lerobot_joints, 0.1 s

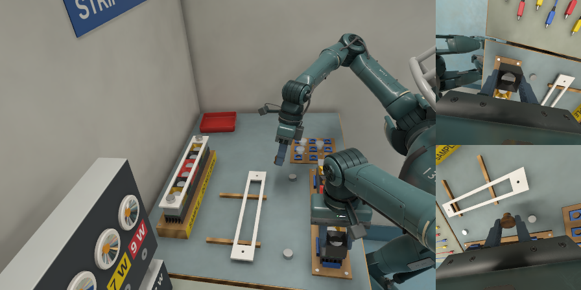R joints 136 44 -120 112 -64 67 69, 443 -147 113, 22 20 -96, -15 -96 -24, 28. L joints 150 42 -125 124 -49 77 150, 327 163 121, 0 -1 -100, 100 -7 0, 42. Torso joints 221. Base. Camera 440 645 715, 19 -81 -56, -98 -15 -12
{"right_j1.pos": 135.6, "right_j2.pos": 43.8, "right_j3.pos": -120.1, "right_j4.pos": 111.6, "right_j5.pos": -63.8, "right_j6.pos": 66.6, "right_j7.pos": 68.9, "right_grip.pos": 26, "left_j1.pos": 149.7, "left_j2.pos": 41.6, "left_j3.pos": -125.3, "left_j4.pos": 123.7, "left_j5.pos": -49.3, "left_j6.pos": 77.5, "left_j7.pos": 149.8, "left_grip.pos": 38, "t1.pos": 220.6, "forward.pos": 0.0, "left.pos": 0.0, "turn_left.pos": 0.0}

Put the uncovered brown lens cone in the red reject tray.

{"right_j1.pos": 134.2, "right_j2.pos": 47.4, "right_j3.pos": -121.9, "right_j4.pos": 108.1, "right_j5.pos": -69.8, "right_j6.pos": 68.8, "right_j7.pos": 42.2, "right_grip.pos": 21, "left_j1.pos": 149.7, "left_j2.pos": 41.5, "left_j3.pos": -125.3, "left_j4.pos": 123.6, "left_j5.pos": -49.3, "left_j6.pos": 77.5, "left_j7.pos": 149.8, "left_grip.pos": 29, "t1.pos": 220.4, "forward.pos": 0.0, "left.pos": -0.1, "turn_left.pos": 0.0}
